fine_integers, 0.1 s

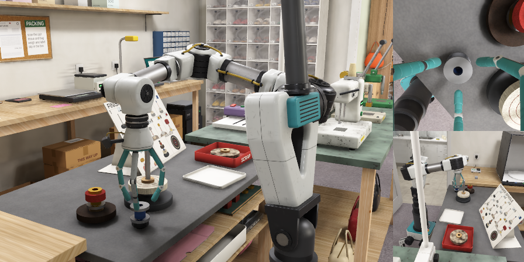R 367 185 78, 0 0 -100, 57 -82 0, 66, tips 0 -39 199, 34 20 199, -34 20 200. Base. Camera -404 931 519, 60 -77 -23, -79 -61 0
36655,18458,7752,-29994,-9340,-14,6611,0,-3939,19945,3421,1984,19947,-3425,1952,19962,0,0,0

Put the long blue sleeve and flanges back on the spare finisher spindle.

36686,18491,4380,-29989,-9338,-18,6570,0,-3972,19988,3388,1974,19943,-3409,1934,19961,-4,-1,0
